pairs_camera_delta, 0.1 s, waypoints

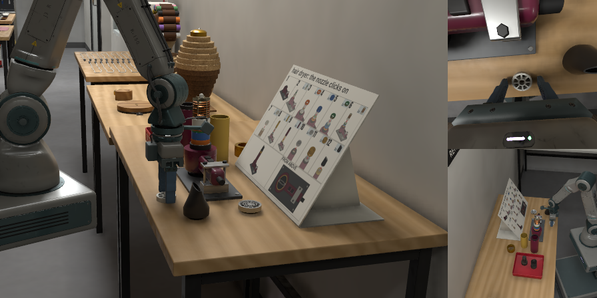R -125 94 1314, -3 96 27, 29 27 -92, 63. Base. Camera 471, 3 -96 -27

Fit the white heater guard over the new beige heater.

position x=-1 y=+2 z=+1 rotation rx=+0.0 ry=+0.0 rz=-0.2 | base forward=+0 left=+0 turn_left=+0.0
